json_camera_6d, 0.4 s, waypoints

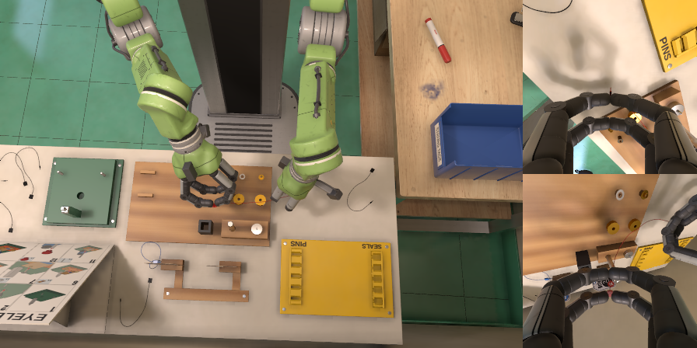R -92 53 874, 29 73 62, 95 -14 -28, 0, tips 18 -7 130, 18 6 130, -18 9 131, -18 -10 131. L 67 34 951, -10 29 95, -54 79 -30, 0, tips 18 7 130, 18 -6 131, -18 -6 130, -18 6 130. Base. Camera 976, 0 -26 -97
{"right": {"position": [-0.092, 0.053, 0.874], "rotation": [0.118, -0.672, 0.731, 0.950, -0.139, -0.280], "gripper": 0.000, "thumb": [0.018, -0.007, 0.130], "index": [0.018, 0.006, 0.130], "middle": [-0.018, 0.009, 0.131], "ring": [-0.018, -0.010, 0.131]}, "left": {"position": [0.067, 0.034, 0.951], "rotation": [0.835, 0.545, -0.075, -0.540, 0.786, -0.300], "gripper": 0.000, "thumb": [0.018, 0.007, 0.130], "index": [0.018, -0.006, 0.131], "middle": [-0.018, -0.006, 0.130], "ring": [-0.018, 0.006, 0.130]}, "base": [0.000, 0.000, 0.000]}

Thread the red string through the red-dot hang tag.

{"right": {"position": [-0.106, 0.038, 0.858], "rotation": [0.119, -0.671, 0.732, 0.950, -0.138, -0.280], "gripper": 0.000, "thumb": [0.018, -0.006, 0.130], "index": [0.018, 0.003, 0.129], "middle": [-0.018, 0.004, 0.129], "ring": [-0.018, -0.005, 0.129]}, "left": {"position": [0.039, 0.028, 0.890], "rotation": [0.915, 0.400, 0.043, -0.338, 0.822, -0.458], "gripper": 0.000, "thumb": [0.018, 0.001, 0.126], "index": [0.018, 0.003, 0.125], "middle": [-0.018, 0.004, 0.125], "ring": [-0.018, -0.004, 0.125]}, "base": [0.000, 0.000, 0.000]}
